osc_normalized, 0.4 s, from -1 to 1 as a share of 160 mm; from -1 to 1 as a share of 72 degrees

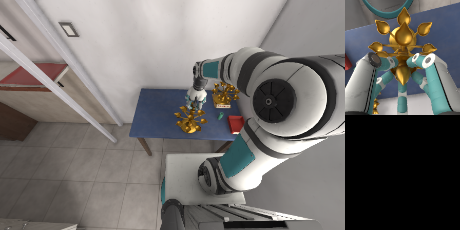R 461 44 275, -1 0 -100, 93 36 -1, 36, tips 0 -26 146, 25 -8 146, 16 21 146, -16 21 147, -25 -8 147. Base. Camera 12 186 846, 55 -1 -83, -1 -100 0

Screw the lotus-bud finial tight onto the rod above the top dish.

[-0.002, 0.000, 0.000, 0.000, 0.001, 0.632, 0.54, 0.000, 0.000, 0.000, 0.000, 0.000, 0.000, 0.000, 0.000, 0.000, 0.000, 0.000, 0.000, 0.000, 0.000, 0.000, 0.000, 0.000, 0.000]
